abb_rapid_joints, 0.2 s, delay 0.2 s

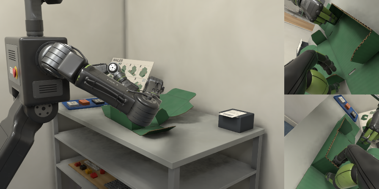R joints 49 41 -58 101 83 -67 -44, 442 -95 32, 7 1 -100, 2 100 1, 0, tips 15 38 124, 20 50 125, 7 50 126, -10 43 56, -22 42 51. L joints 56 40 -57 90 83 -60 -62, 543 124 61, 37 -2 -93, 4 100 -1, 25, tips 15 -27 124, 24 -67 125, 7 -67 125, -10 -40 66, -22 -39 60. Torso joints 431. Base. Camera -295 -1203 442, 55 81 -20, 83 -56 0
T_ROB_R: MoveAbsJ [49.4,40.7,-57.5,101.3,83.2,-66.9,-43.6], vmax, fine, tool0;
T_ROB_R: g_MoveTo 0.0;
T_ROB_R: Set_thumb [14.9,38.2,123.5];
T_ROB_R: Set_index [20.3,50.2,125.0];
T_ROB_R: Set_middle [6.7,49.6,125.5];
T_ROB_R: Set_ring [-10.5,42.9,55.6];
T_ROB_R: Set_little [-22.2,42.1,50.8];
T_ROB_L: MoveAbsJ [55.7,39.7,-57.4,90.1,83.5,-60.1,-62.4], vmax, fine, tool0;
T_ROB_L: g_MoveTo 25.5;
T_ROB_L: Set_thumb [14.8,-26.6,124.0];
T_ROB_L: Set_index [23.5,-67.3,124.9];
T_ROB_L: Set_middle [6.5,-66.9,125.2];
T_ROB_L: Set_ring [-9.8,-40.4,65.7];
T_ROB_L: Set_little [-21.6,-38.9,59.6];
Set_torso [431.3];
Set_base [0.0,0.0,0.0];

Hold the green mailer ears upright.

T_ROB_R: MoveAbsJ [49.1,40.7,-57.6,101.3,82.8,-66.6,-43.7], vmax, fine, tool0;
T_ROB_R: Set_thumb [14.9,68.2,109.5];
T_ROB_R: Set_index [19.4,35.0,117.7];
T_ROB_R: Set_middle [3.7,30.6,112.5];
T_ROB_R: Set_ring [-10.6,43.1,55.2];
T_ROB_R: Set_little [-21.7,42.1,50.9];
T_ROB_L: MoveAbsJ [55.6,38.6,-57.4,88.0,82.1,-58.4,-64.7], vmax, fine, tool0;
T_ROB_L: g_MoveTo 26.2;
T_ROB_L: Set_thumb [14.3,-26.6,123.8];
T_ROB_L: Set_index [23.4,-67.0,124.9];
T_ROB_L: Set_middle [6.8,-67.2,125.2];
T_ROB_L: Set_ring [-9.9,-41.2,64.9];
T_ROB_L: Set_little [-21.4,-38.9,59.6];
Set_base [0.0,-0.1,0.0];
